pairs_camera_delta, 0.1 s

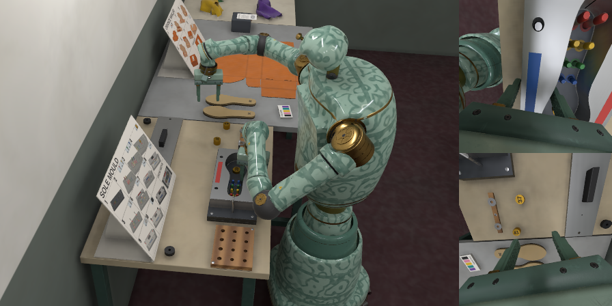R -86 -223 2073, -3 79 61, -100 3 -9, 65. L 82 93 1883, -4 79 61, -98 -15 14, 59. Base. Camera 1262, 4 -79 -61

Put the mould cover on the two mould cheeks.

R: position x=-33 y=+19 z=-4 rotation rx=+0.4 ry=-9.5 rz=-7.3 grip=+40 | L: position x=+0 y=+0 z=-1 | base forward=+0 left=+0 turn_left=+0.0
